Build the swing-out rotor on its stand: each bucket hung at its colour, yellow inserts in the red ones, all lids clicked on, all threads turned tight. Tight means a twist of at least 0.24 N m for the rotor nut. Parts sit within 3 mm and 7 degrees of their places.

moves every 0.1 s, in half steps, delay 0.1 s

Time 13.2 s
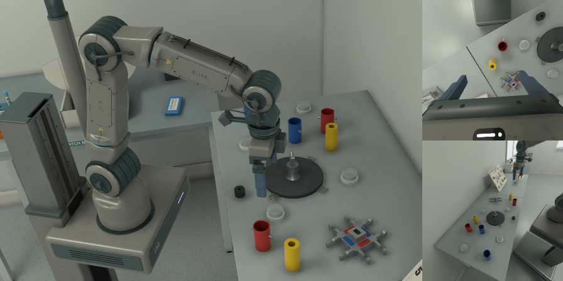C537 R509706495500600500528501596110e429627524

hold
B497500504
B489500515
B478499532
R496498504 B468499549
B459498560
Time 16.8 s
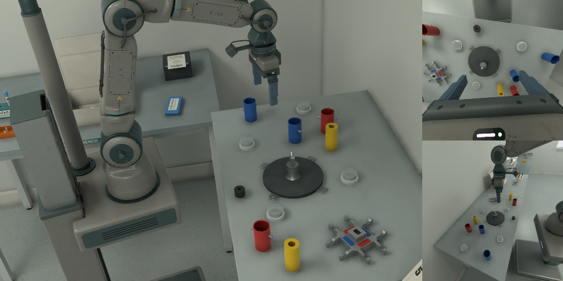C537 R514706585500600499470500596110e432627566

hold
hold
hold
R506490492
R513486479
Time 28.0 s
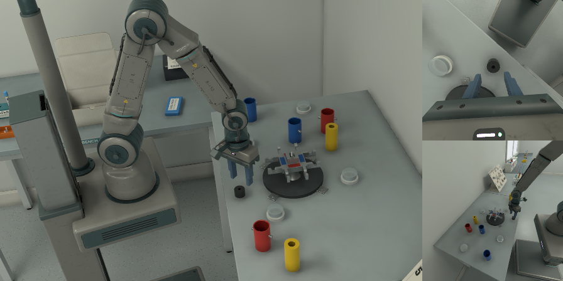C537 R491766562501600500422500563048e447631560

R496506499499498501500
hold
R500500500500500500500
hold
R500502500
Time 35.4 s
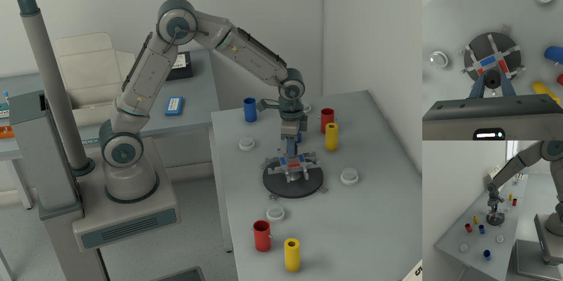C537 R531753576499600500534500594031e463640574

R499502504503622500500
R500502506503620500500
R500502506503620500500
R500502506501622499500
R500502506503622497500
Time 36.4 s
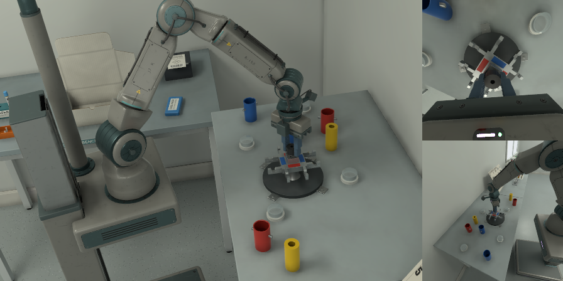C537 R531753576501600500565499424031e461644592

hold
hold
R500500500500500500500
hold
hold
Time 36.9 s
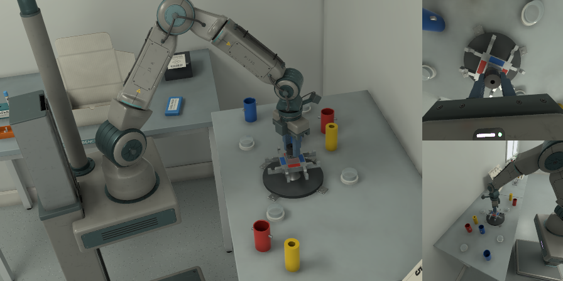C537 R531753576501600500555499416031e461644594

hold
R499500501500500500511
hold
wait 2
R501500499500498500500
R501500501500476497500
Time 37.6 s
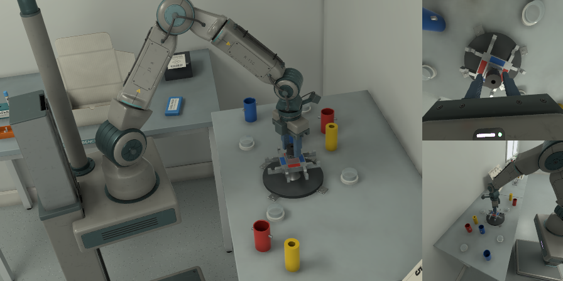C537 R531753577501600500555499416042e461644594

R500500503500444497500
R500500503500414500500
R500500500500392500500
R500500500500382500500
R499500499500380500500
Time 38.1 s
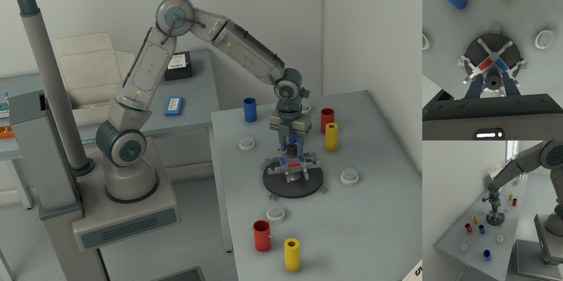C537 R531754577502600501591499459042e461642588

R500500500500380500500
R500500500500380500500
R500498500500380500500
R500500500500380500500
R500500500500380500500
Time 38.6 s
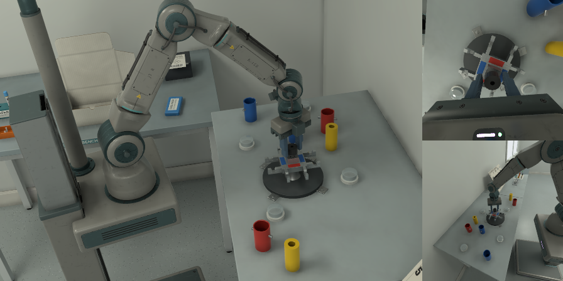C537 R531754577500600502578499562042e462640578

R500500500500380500500
R499500499500380500500
R499500499500380500500
R500500500500380500500
R500500500500380500500
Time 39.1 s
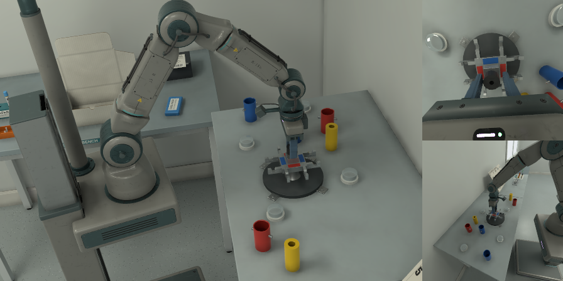C537 R531754577498600501481499598042e464640570

R499500499500380500500
R499500499500380500500
R500500500500380500500
R500500500500380500500
R500500500500382500500
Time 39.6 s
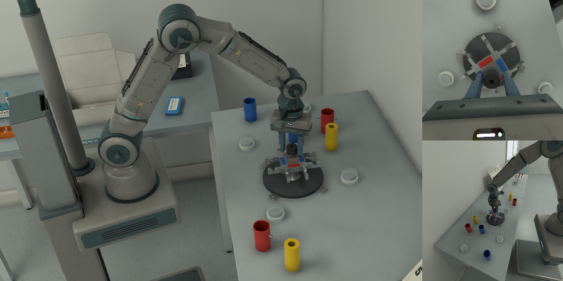C537 R531754577498600499404499528042e465640563

R499500499500382500500
R500500500501380499500
R501500499501380499500
R501500499500396500500
R500500500500416500460
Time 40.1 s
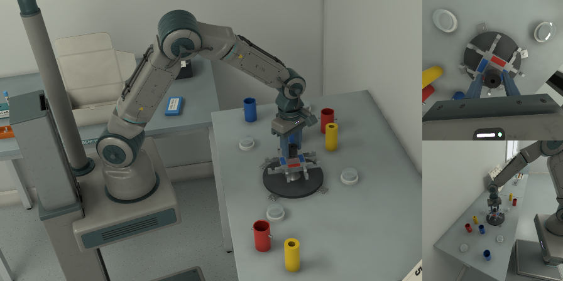C537 R531754577500600498430499428042e465641555

R501500501500448500500
R500500500
hold
hold
R501500501500526500500
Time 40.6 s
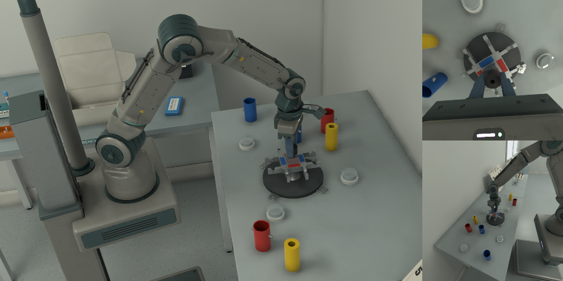C537 R531754576501600498465498406031e466642551

R501500501500558500500
R500500503500588500500
R499500501500608500500
R499500501500618500500
R499500501500620500500
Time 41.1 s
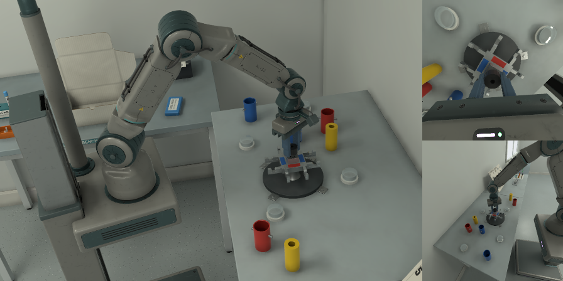C537 R531754577500600498420499440031e465641556

R499500501500622500500
R499500501500622500500
R499500501501620501500
R497500503501620501500
R497500503501620501500
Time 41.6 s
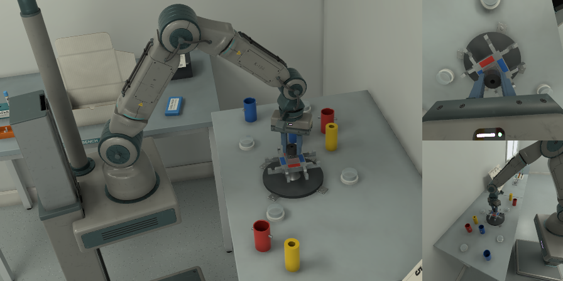C537 R531754577499600499410499544031e465640564

R497500503501620501500
R497500503501620501500
R496500504501622501500
R496500504501622501500
R496500504501620501500
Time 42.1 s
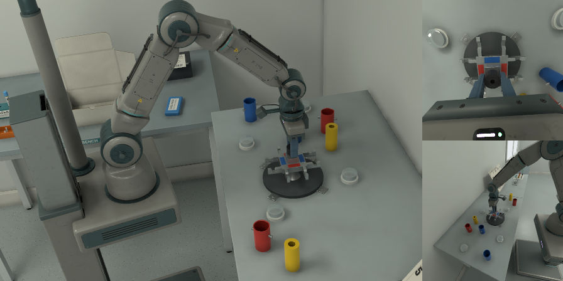C537 R531754576499600500498500600031e463640571

R497500506503620500500
R497500506503620500500
R497500506503620500500
R497500506503620500500
R499500507503620500500
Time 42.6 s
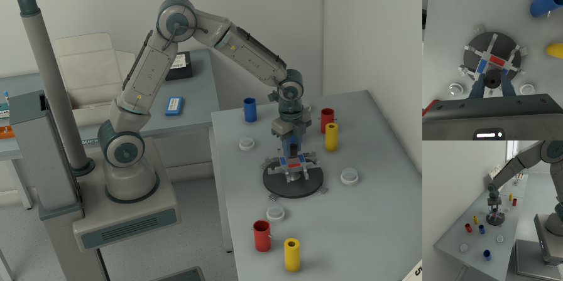C537 R531754576500600501588500548031e462641579

R500500506501620499500
R500500506501620499500
R500500506501620499500
R500500506501604499500
R501500507501584499500
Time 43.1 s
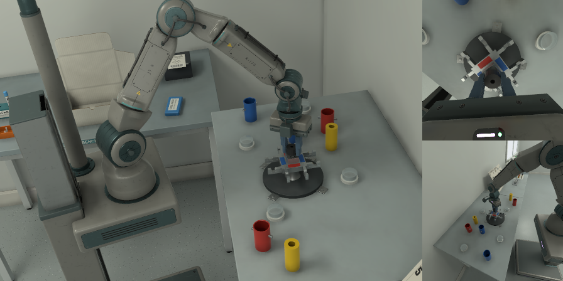C537 R531754576501600500583499444031e461643589

R503500506500552497500
hold
hold
R500500500500500500500
hold
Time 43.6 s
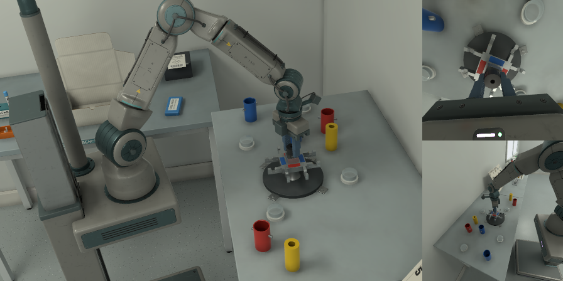C537 R531754576501600499554499416031e461644593

hold
hold
R500500503500498500511
hold
hold
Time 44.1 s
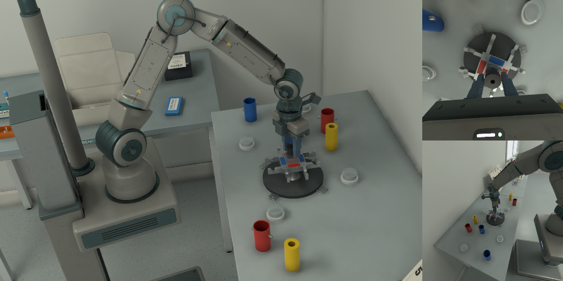C537 R531754576501600499554499416042e461644593

hold
hold
R500500500501480499500
R501500501500450497500
R501500501500418497500
R501500501500396500500
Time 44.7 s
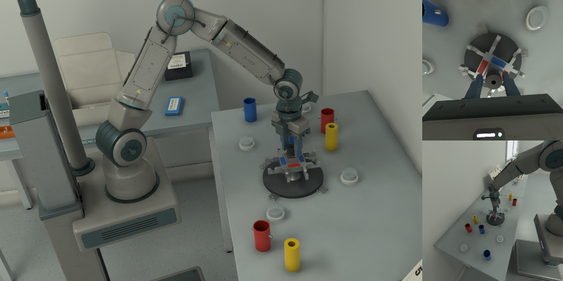C537 R531754577502600500567499426042e461643591

R500500500500384500500
R500498500500380500500
R499498501500380500500
R500500500500380500500
R500500500500380500500
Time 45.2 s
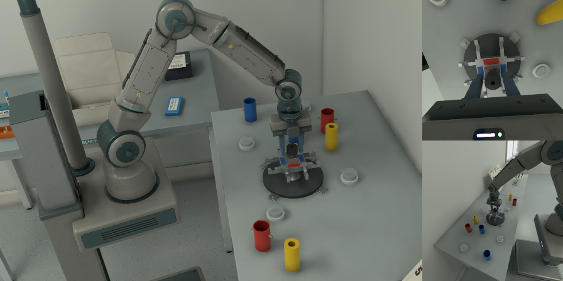C537 R531754577501600502598499519042e462641582

R499500499500380500500
R499500501500380500500
R500500500500380500500
R500500500500380500500
R499500499500380500500
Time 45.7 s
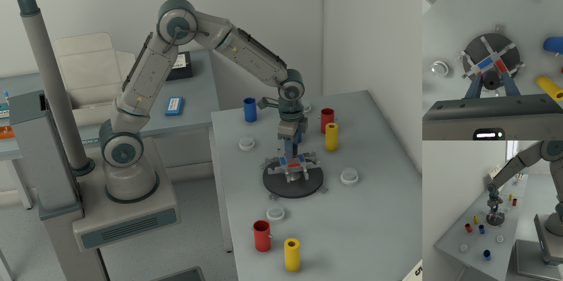C537 R531754577499600502529499596042e463640573

R499500499500380500500
R500500500500380500500
R500500500500380500500
R500500500500380500500
R499500499500380500500
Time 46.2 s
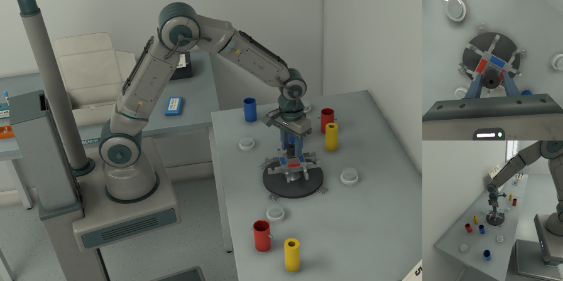C537 R531754577498600500428499569042e465640566

R500500497500380500500
R500500500501380499500
R500500500501380499500
R500500500500380500500
R501500499500382500500
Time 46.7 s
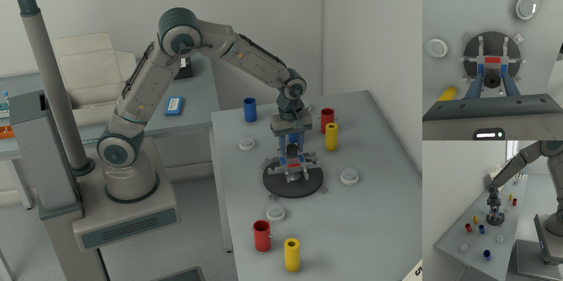C537 R531754577499600498405499468042e465641558

R501500499501392499500
R500500500501410499460
R500500500499442499500
R500500503500474500500
hold
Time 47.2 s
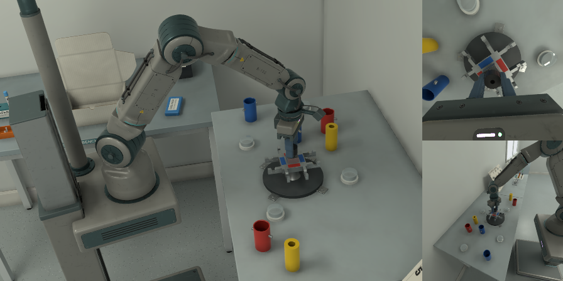C537 R531754576501600498462499407031e466642551

hold
R499500501500522500500
R499500501500552500500
R499500501500582500500
R499500501499604501500
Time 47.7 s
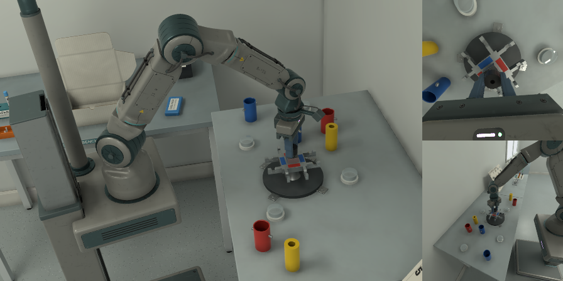C537 R531754576501600498450499413030e466642552

R499500501499618501500
R499500501500622500500
R499500501500622503500
R499500501500620503500
R497500503501620501500
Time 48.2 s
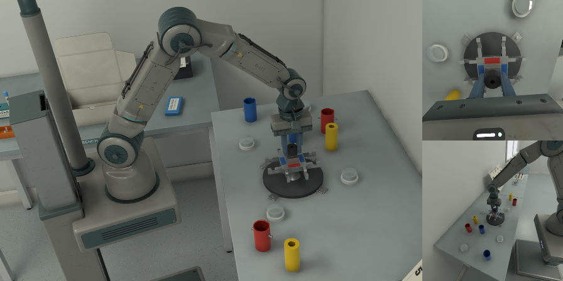C537 R531754577499600498400499497030e465641560

R497500503501622501500
R497500503500622503500
R497500503501620501500
R497500503501620501500
R497500503501622501500
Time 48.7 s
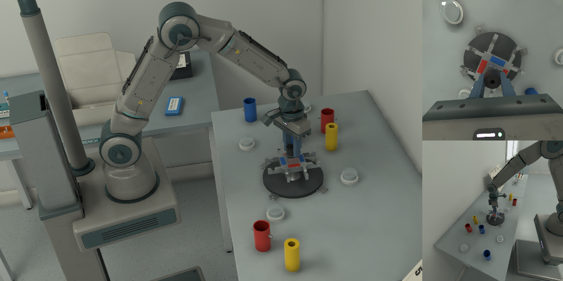C537 R531754576499600500451500587030e464640568

R497500503501622501500
R497500506503620503500
R497500506503620500500
R497500506503620500500
R499500504503622500500
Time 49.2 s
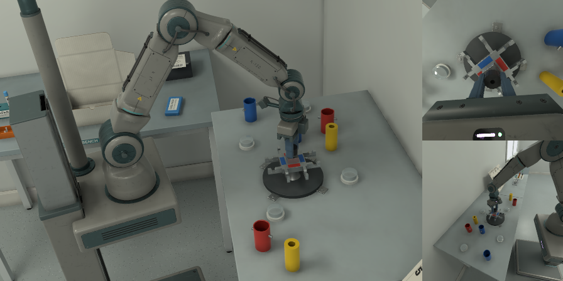C537 R531754576500600501555500583030e463640575

R499500504503622500500
R500500506503620500500
R500500506501620499500
R500500506501620499500
R500500506501620499500
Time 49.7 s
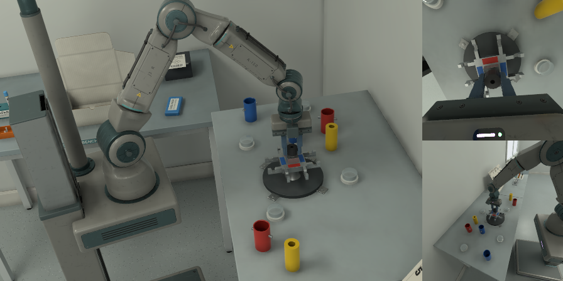C537 R531754576501600500599499489030e462642584

R500500506501610499500
R501500504500590497500
R501500504500558497500
R501500504500526497500
hold
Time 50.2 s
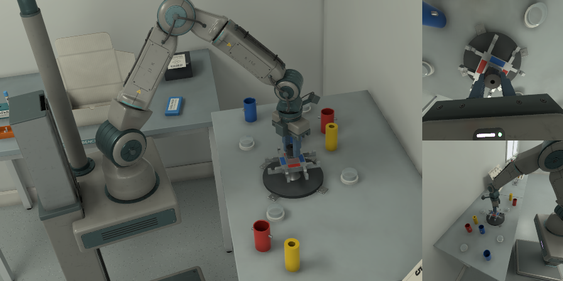C537 R531754576501600500557499418030e461644593

hold
R500500500500500500500
hold
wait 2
R500500503500500500511
hold
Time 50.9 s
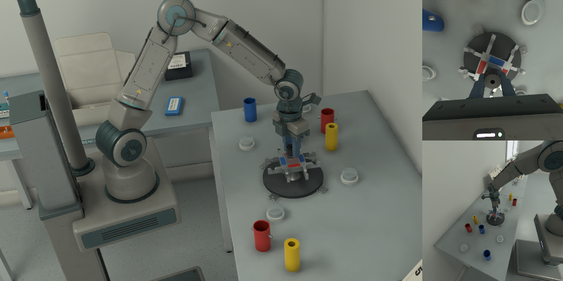C537 R531754576501600500554499416030e461644593

hold
hold
R500500497500496500500
R500500500500470497500
R500500503500440497500
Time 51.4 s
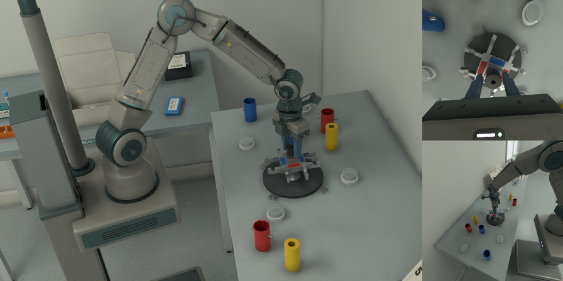C537 R531754577501600500555499416041e461644593

R501498501501410499500
R501500501500392500500
R500500500500382500500
R499500501500380500500
R500498500500380500500
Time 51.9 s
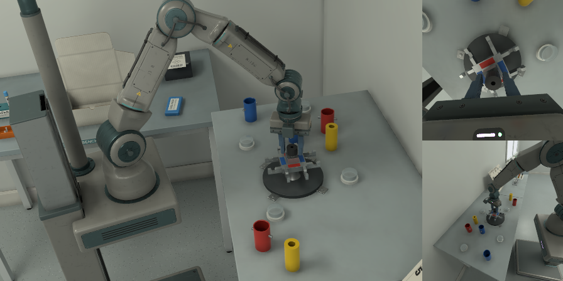C537 R531754577501600501598499482041e462642585

R500500500500380500500
R500500500500380500500
R499500499500380500500
R499500499500380500500
R500500500500380500500
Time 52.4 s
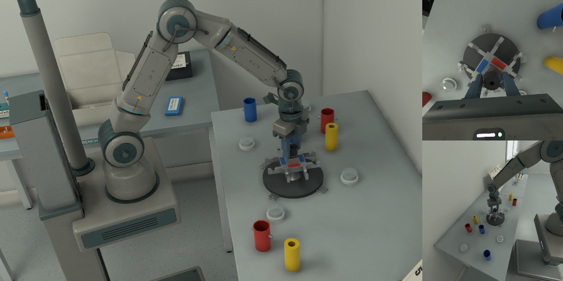C537 R531754577500600502570499572041e463640576

R500500500500380500500
R500500500500380500500
R499500499500380500500
R499500499500380500500
R499500499500380500500
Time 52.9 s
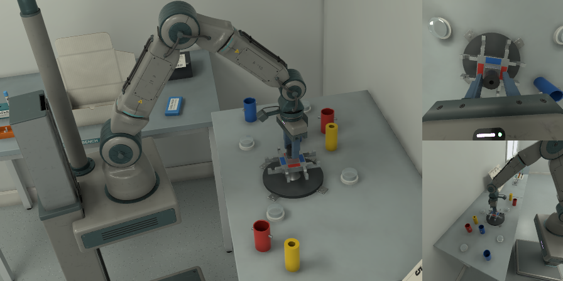C537 R531754577498600500458499591041e464640568

R500500500500380500500
R500500500500380500500
R500500500500380500500
R501500499500380500500
R501500499500380500500
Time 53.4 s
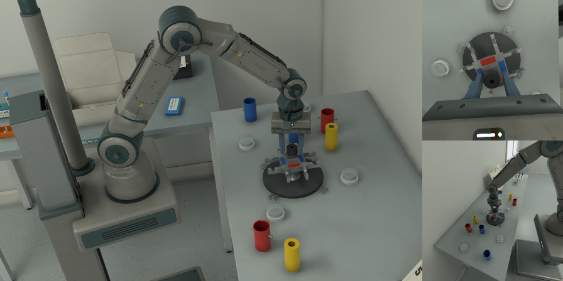C537 R531754577499600498400499505041e465641560

R500500500501380499500
R500500500501382499500
R500500500500398500500
R500500500500420500460
R500500500500452500500
